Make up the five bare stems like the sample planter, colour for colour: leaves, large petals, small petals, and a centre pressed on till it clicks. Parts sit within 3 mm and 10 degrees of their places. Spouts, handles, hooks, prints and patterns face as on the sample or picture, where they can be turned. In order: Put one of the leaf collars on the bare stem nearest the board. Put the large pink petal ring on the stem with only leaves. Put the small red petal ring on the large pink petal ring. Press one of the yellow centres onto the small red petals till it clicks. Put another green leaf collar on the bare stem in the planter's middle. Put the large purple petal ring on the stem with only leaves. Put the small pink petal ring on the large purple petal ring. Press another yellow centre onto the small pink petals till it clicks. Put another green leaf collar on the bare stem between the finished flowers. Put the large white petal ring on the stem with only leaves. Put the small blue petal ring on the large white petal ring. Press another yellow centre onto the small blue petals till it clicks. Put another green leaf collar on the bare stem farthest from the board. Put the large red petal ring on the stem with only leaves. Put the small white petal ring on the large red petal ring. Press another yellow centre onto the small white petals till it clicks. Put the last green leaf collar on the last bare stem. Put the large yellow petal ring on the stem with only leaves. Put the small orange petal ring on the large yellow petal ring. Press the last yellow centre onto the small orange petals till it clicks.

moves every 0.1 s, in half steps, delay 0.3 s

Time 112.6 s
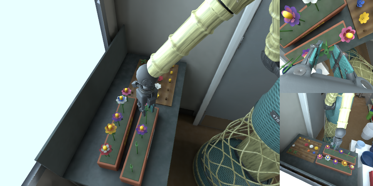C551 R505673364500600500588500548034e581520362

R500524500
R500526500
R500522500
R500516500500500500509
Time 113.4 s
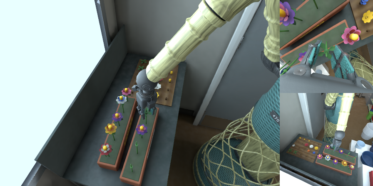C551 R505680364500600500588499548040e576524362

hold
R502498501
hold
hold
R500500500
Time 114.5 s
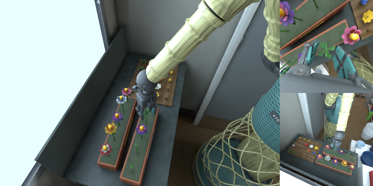C551 R505679364501600500588499548054e576524362

R517458566500490500500
R523476589500486500500
R525496600500480500500
R528510605500478500500
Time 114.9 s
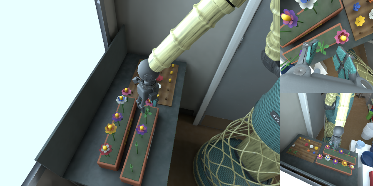C551 R507669370500600500586500552065e582518365

R528524605501476498500
R527534603503474499500e481504595
R525542600502474501500e480510592
R526548598502474501500e476518589
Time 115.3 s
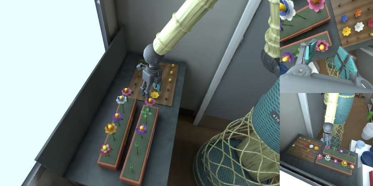C551 R513669392500600500577500564065e584513383

R525554596502474501500e473524586
R522558591500474500500e471530581
R522564584501476498500e468538576
R521570580503476499500e465544573
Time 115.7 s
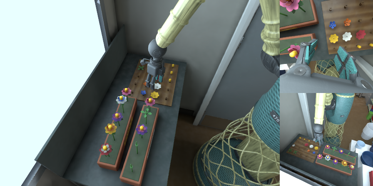C551 R519680417500600500560500580065e578517410

R518570569502480501500
R516570557502484501500
R512568543502486501500
R508562530502488501500
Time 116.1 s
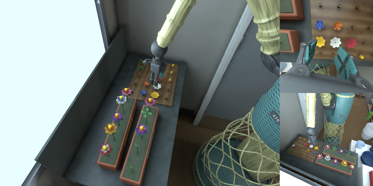C551 R523693433501600499547500588065e573523424

R505550516
R502536507500496500500
R501518503
hold
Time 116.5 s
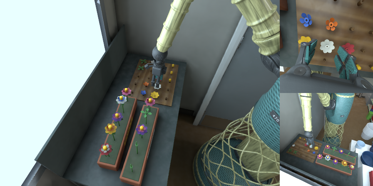C551 R526709442500600500538500593065e563536435

R501498498
hold
hold
hold
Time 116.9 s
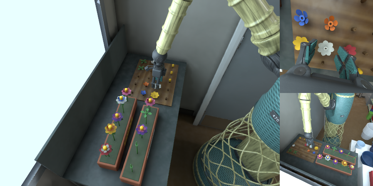C551 R526711442500600500537500593065e562538436

R503512499502490501500
R503522497502480501500
R503528497500484500500
R503526499
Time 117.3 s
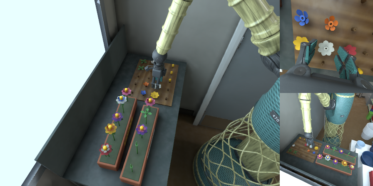C551 R526712442500600500534500594065e561539435

R500514500
hold
R501498498
R501500498499500502473
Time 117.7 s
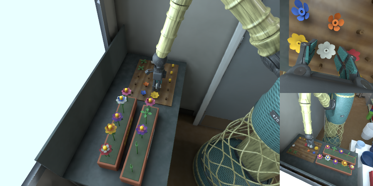C551 R526718442500600500527500596065e558543436

hold
hold
hold
hold
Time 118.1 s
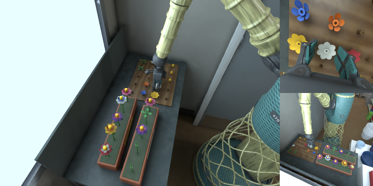C551 R526718442499600500527500596057e558543437

hold
hold
hold
R500490500
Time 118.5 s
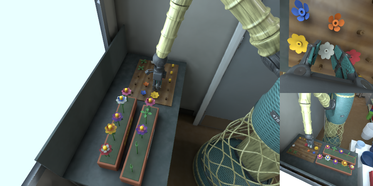C551 R526718442499600500527500596043e558543437

R501476498
R500448494
R497424484
R492410466
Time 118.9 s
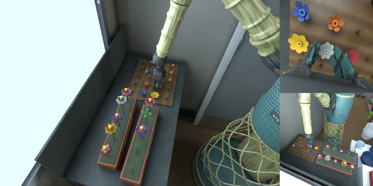C551 R526715442500600500527500596041e559541437

R484408449
R478418430
R473430418
R469438411
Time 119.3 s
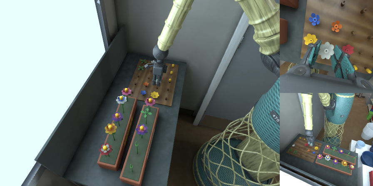C551 R524697435499600500527500596041e570527430

R468442406e520472441
R469446404e518476443
R468448406500502500500e518480443
R468450406e517484445
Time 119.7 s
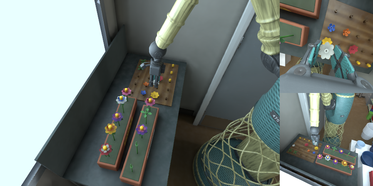C551 R518684418500600500527500596041e575520419

R469450404e517486447
R467448404e515486446
R468450406e514490448
R471456411e512494454
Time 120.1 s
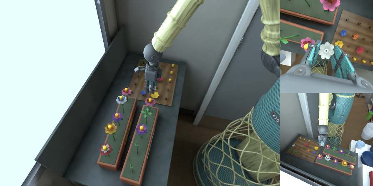C551 R511673398500600501528499596041e579516405

R473462418e509498457
R477472432e502500465
R482484444e497504470
R485502460e491508476
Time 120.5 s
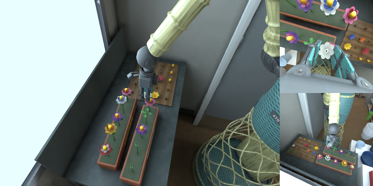C551 R504663378500600501528499596041e582513392

R489514469
R495522484
R498522493
R501512498
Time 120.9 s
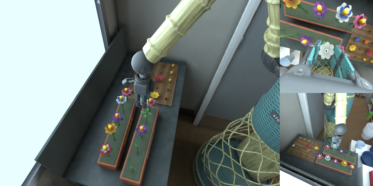C551 R500661367500600501528499596041e582514384

hold
hold
R509502499
R518508495
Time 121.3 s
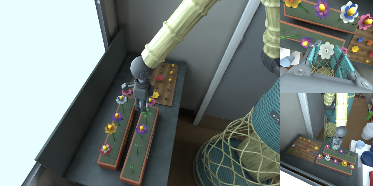C551 R500664365500600501528500596041e579516383

R523510494
R521510494500498500500
R516512497
R509516499
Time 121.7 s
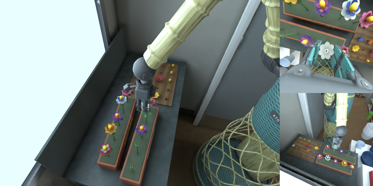C551 R502665364500600501528499596041e579516382

R503520499
R501522498
hold
R500502500
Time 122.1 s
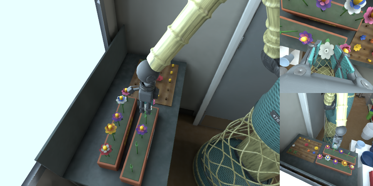C551 R505669364500600501527500596041e579516381

hold
hold
R500508500
R500514500
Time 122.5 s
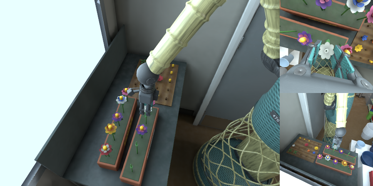C551 R505671364500600500527500596041e577518381

R500518500
R500520500
R500516500
R500510500500500500510
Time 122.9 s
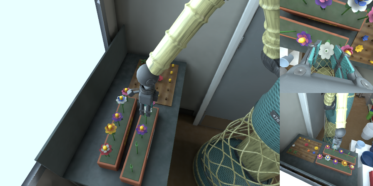C551 R505673364500600500527500596041e576518381

R500504500500500500509
hold
R501498498
R501498498500500500514
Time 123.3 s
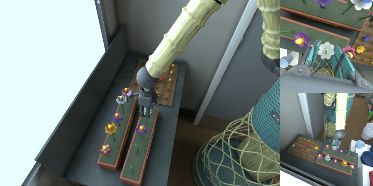C551 R505676364500600500527500596051e574520380

hold
hold
hold
hold
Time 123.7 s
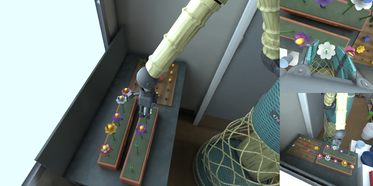C551 R505676364500600500527500596063e574520380

hold
R502484501
R501468504
R500454519500502500500
R499450537500504500481
R496466566500506500500
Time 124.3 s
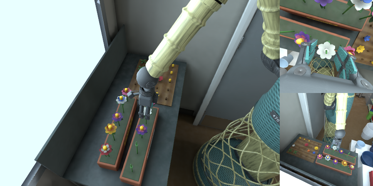C551 R505675364500600500527500596065e575520380

R495492589500510500500
R496518599500512500500
R496536601500514500500
R494546599500514500500
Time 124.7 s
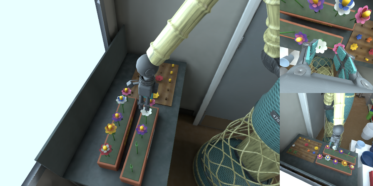C551 R505666372500600500530500596051e581515387

R493554596500516500500
R494562594502516501500
R495566589502516501500
R496572580500516500500
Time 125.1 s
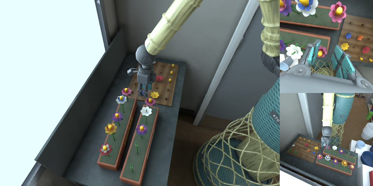C551 R504672394500600499539501592046e576517399

R496576574500514500500
R497576564502512501500
R497574551502510501500
R499570535502508501500
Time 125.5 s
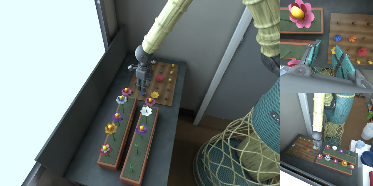C551 R503687414500600499550501586046e566526410

R499562523499508502500
R500546513
R501528504
R501512498502500501500
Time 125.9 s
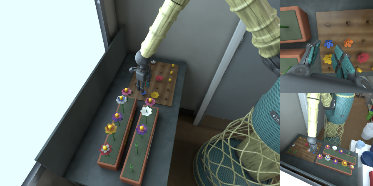C551 R502704426501600500557500582046e556538417

hold
hold
hold
R502514501
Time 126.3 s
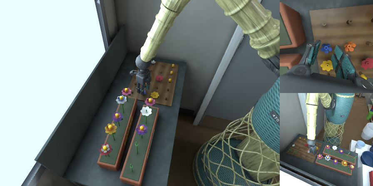C551 R502711427500600500559500581046e552543419

R503526499
R503526499
R500520500
hold
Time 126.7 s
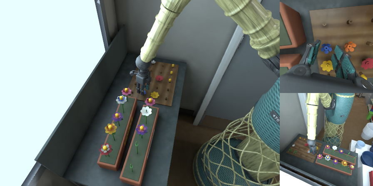C551 R502713427500600500559500581046e551545419

hold
R501498498500500500479
hold
R500500500
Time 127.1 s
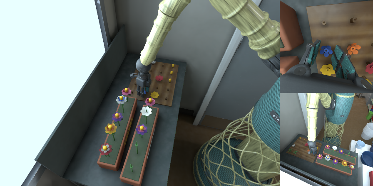C551 R502717427500600500559500581046e549547419

hold
hold
hold
hold
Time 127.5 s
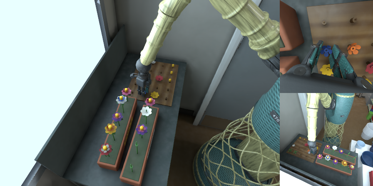C551 R502717427500600500559500581030e549547419

R501490498
R501476498
R501450496e527464500
R504428489500496500500
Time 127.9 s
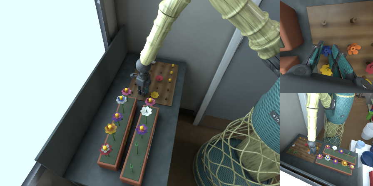C551 R502717427500600500559500581027e549547419

R502410473500492500500
R501404456501490498500
R501412437501488498500
R501422423500486500500
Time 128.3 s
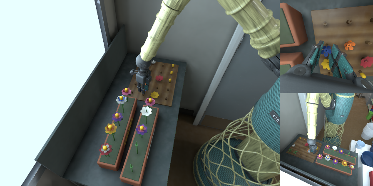C551 R503704426500600500557501582027e558536417

R499430416500486500500
R500436412501486498500
R501438410501486498500
R501440408500486500500
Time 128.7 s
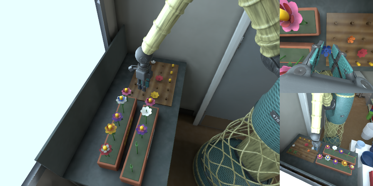C551 R502686411500600500549500587027e568524406

R501440408500486500500
R501442410498486499500e535476469
R499446416498488499500e531480476
R499452422498490499500
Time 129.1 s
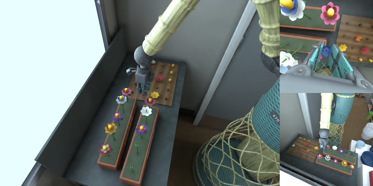C551 R502672391500600501539499592027e577517394

R500464433498492499500
R500480446500494500500
R498498460500496500500
R499512470498496499500
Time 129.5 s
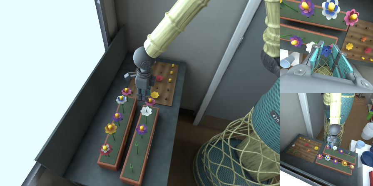C551 R502662375500600500532500595027e582514389

R499520483
R500522494
R501514498
hold
